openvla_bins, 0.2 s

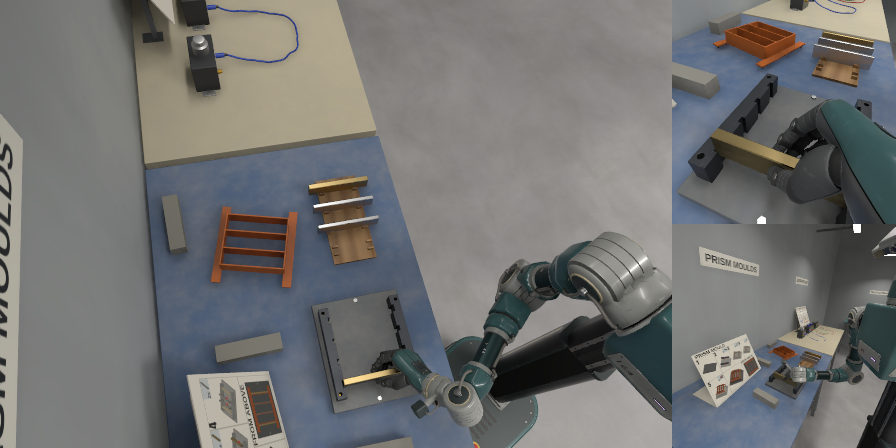R 101 355 1193, -61 41 68, -29 -91 30, 8, tips 16 35 124, 22 59 125, 5 58 125, -12 56 122, -27 63 109. Base. Camera 1294, 8 -42 -91

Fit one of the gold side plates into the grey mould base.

127 133 140 128 128 128 0 128 128 128 128 128 128 128 128 128 128 128 128 128 128 128 128 128 128
